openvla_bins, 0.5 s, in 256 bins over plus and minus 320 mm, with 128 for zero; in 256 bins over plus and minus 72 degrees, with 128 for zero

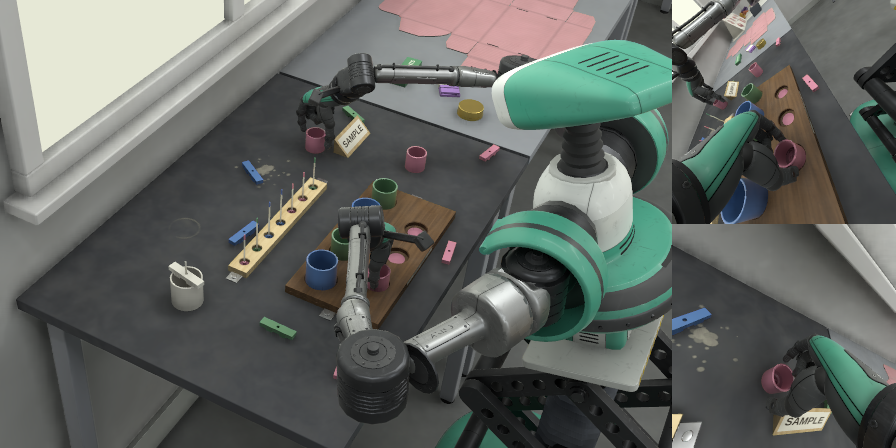R -44 -193 2008, -6 76 64, -67 -51 54, 42, tips 15 7 124, 15 85 126, 6 44 74, -10 41 66, -21 39 59. L 76 86 1684, -4 76 64, -29 61 -74, 24, tips 15 -19 124, 15 -71 125, 6 -44 63, -10 -42 56, -22 -42 51. Base. Camera 1191, 7 -76 -65

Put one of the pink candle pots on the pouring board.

128 128 128 128 128 128 51 128 135 128 128 122 128 128 128 128 128 128 128 128 128 128 128 126 126 128 128 128 75 127 134 129 127 122 129 128 128 128 128 128 128 128 128 128 128 128 128
